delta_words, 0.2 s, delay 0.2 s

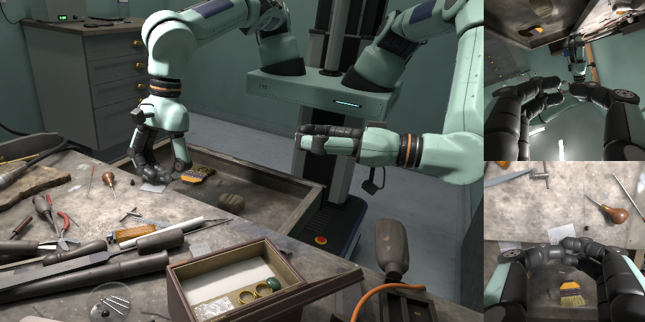R -154 369 630, -9 98 -16, -86 1 50, 0, tips 0 -9 158, 15 5 159, -15 5 159. L 122 251 608, -93 8 36, -37 -27 -89, 10, tips 0 19 159, 15 -15 160, -15 -12 160. Camera 453, 3 45 89, 100 -6 0

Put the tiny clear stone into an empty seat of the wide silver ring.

R left 1 down 1 near 1t500501499i500499499m500500499 L right 0 close 10t500497498i500506496m500501499
